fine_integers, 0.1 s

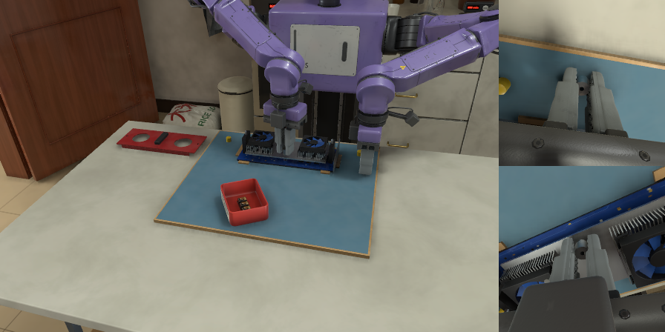R 469 -37 52, 0 0 -100, -24 -97 0, 14. L 474 164 27, 0 0 -100, 100 0 0, 14. Base. Camera 1385 177 610, -79 -27 -54, -29 95 -5
46862,-3707,5219,-31139,3846,41,1382,47355,16363,2695,22196,22198,-15,1380,0,0,0

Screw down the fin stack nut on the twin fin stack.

46762,-3676,5223,-27696,14907,-16,0,47328,16402,2719,22188,22195,-15,0,-6,0,-3
